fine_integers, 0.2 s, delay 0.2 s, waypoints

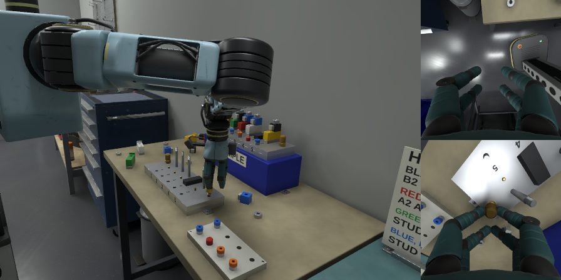R 425 -211 923, 0 0 -100, 79 61 0, 14, tips 18 -15 130, 19 15 131, -19 7 128, -19 -7 128. L 246 450 1030, 0 0 -100, -25 -97 0, 32, tips 19 24 131, 19 -24 131, -19 -24 131, -19 24 131. Base. Camera -93 -752 1288, 64 71 -30, 74 -67 2
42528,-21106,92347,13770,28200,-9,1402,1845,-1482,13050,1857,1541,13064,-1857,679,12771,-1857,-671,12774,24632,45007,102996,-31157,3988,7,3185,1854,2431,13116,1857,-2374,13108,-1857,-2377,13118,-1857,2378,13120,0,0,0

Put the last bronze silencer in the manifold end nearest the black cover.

42395,-21255,91747,13846,28173,-26,84,1845,-910,12847,1857,521,12678,-1857,485,12706,-1857,-476,12708,24579,44943,103034,-31151,3989,2,3194,1855,2336,13030,1857,-2350,13132,-1857,-2407,13125,-1857,2409,13127,5,-16,-1
